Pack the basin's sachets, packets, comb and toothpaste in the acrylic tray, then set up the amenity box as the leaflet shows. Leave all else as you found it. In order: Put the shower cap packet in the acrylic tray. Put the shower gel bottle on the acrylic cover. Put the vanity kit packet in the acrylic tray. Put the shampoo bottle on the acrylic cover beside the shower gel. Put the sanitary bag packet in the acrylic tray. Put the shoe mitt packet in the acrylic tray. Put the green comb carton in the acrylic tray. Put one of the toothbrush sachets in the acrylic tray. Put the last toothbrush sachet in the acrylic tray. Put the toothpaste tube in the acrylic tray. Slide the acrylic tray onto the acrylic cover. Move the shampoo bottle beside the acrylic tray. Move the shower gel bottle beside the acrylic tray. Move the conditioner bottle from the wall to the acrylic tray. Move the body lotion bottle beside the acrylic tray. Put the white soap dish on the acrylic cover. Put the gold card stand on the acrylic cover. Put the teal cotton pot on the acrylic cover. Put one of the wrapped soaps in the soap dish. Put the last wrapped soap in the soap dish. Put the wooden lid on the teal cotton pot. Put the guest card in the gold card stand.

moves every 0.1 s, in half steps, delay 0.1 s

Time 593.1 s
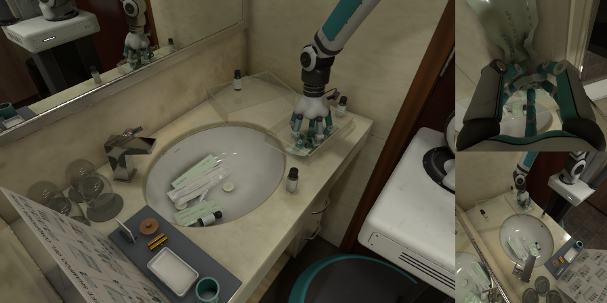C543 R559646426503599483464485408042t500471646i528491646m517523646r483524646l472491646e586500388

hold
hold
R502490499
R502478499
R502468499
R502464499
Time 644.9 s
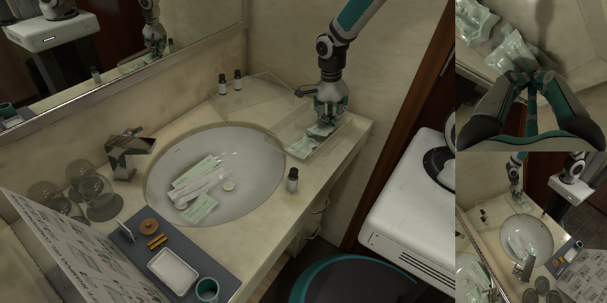C543 R580644448516599494577492563006t500489647i508497644m506507645r495511646l489496645e593501393

hold
hold
R499498498
hold
hold
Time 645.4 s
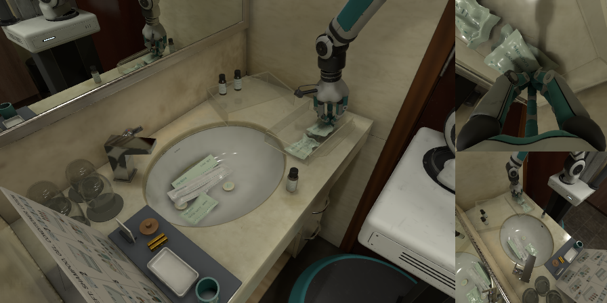C543 R580644447516599494577492563006t500489647i508497644m506507645r495511646l490495645e593501393

hold
hold
Rt500504496i498501497m498497496r502494495l504503496
Rt500492499i509497501m505507500r495504499l492499500
Rt500483500i518494502m511514501r490512500l484496501
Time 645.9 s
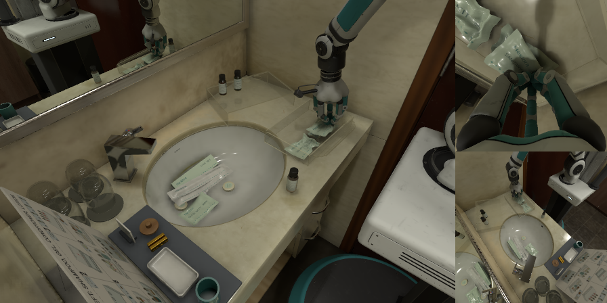C543 R580643447516599494577492563006t500488647i508497644m506508644r494510645l490495645e593501393

Rt500484500i519494503m511515503r489514502l483496502
Rt500487500i515496502m510513502
Rt500495500i507498501m504506501r496505501
Rt500499500i502499500m501501500r499501500l498499500
hold
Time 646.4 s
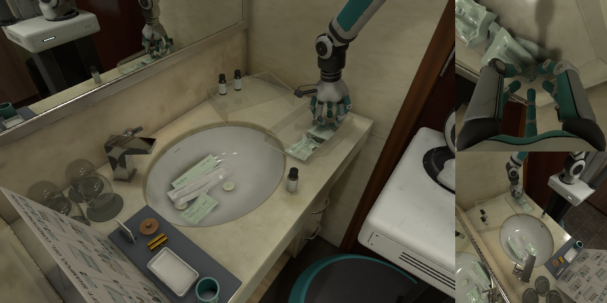C543 R580643447516599494577492563044t500470647i528491647m518525647r483524647l472491647e593501393

Ri499500500
hold
hold
hold
hold
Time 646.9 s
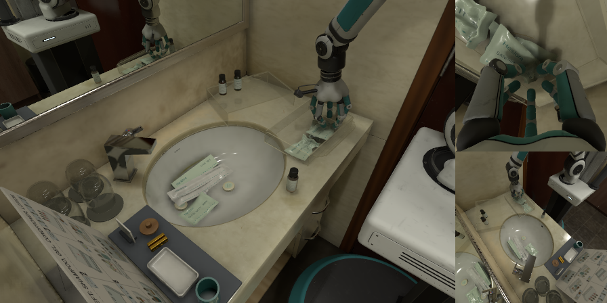C543 R580643447516599494577492563042t500471646i528491647m517524647r483524647l472491646e593501393

hold
R501490498
R501480498
R502468499
R502464499
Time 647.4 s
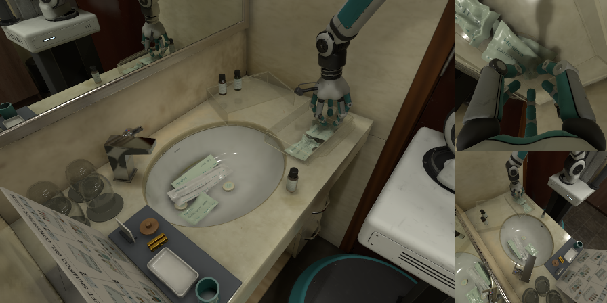C543 R580640447516599494577492564042t500471646i528491647m517524647r483524647l472491646e594500390

R502462499
R501464498
R502476499
hold
R502498499
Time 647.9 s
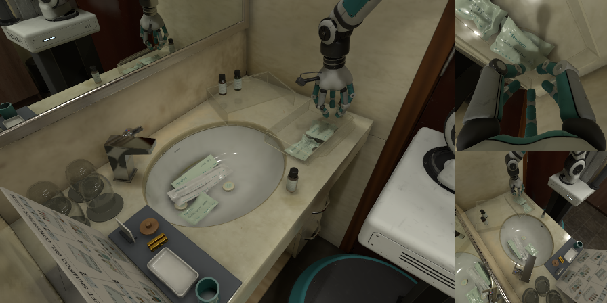C543 R580633447516599494577492563042t500471646i528491647m517524647r483524647l472491646e595497386

hold
hold
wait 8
R482492489500502500500t500498500i502499500m501502500r498502500l498500500
R460486476501504502500t500495500i505498500m503505500r496505500l495498500
R433486464501506504500t500495500i505498500l495498500
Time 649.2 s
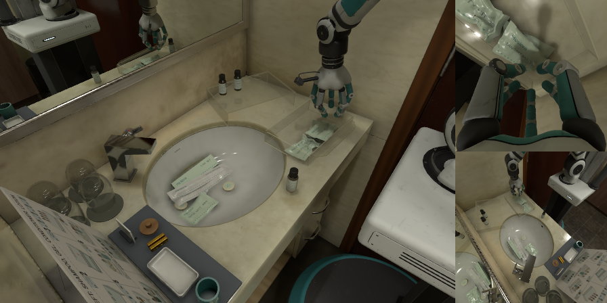C543 R577632446516599494577492563044t500470646i528490647m518524647r482524647l472491646e595497386

R411490453501508504500i504499500
R394494444501508504500r499501500
R386498440500508506500
R384498438500510506500
R384498438500510506500
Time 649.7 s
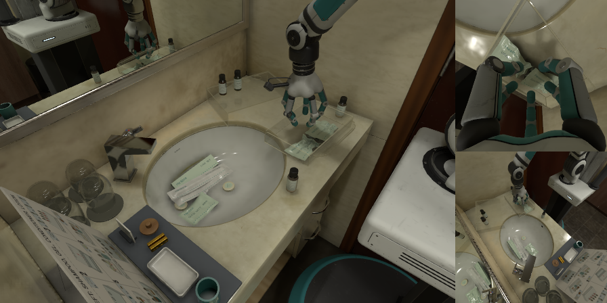C543 R551631433512599494582494557054t500465646i533489647m520528647r479528647l467489646e588496380

R384498438500510508500
R384498438498510509500
R384498438498510507500
R384500438498510507500
R384512440498510507500
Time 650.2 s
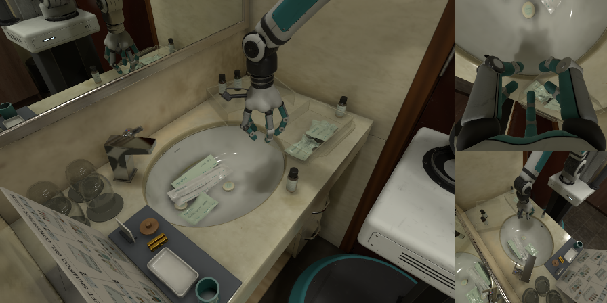C543 R516631415506600493587498549054t500465646i533489647m520528647r479528647l467489646e573499374

R389528443500510506500
R399556448500510508500
R414580457498510509500
R432602466498510507500
R444612473498510507500
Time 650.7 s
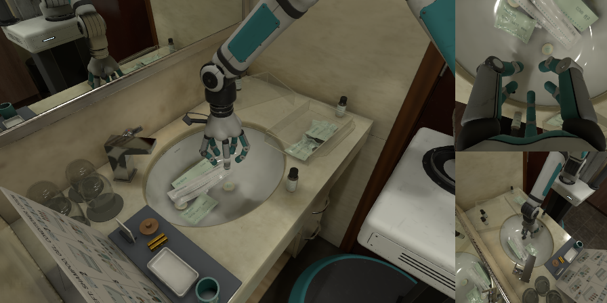C543 R493644403502600492591502542054t500465646i533489647m520528647r479528647l467489646e559508374

R455608476500508508500
R463594480500508508500
R473568487
R483546492
R493522496
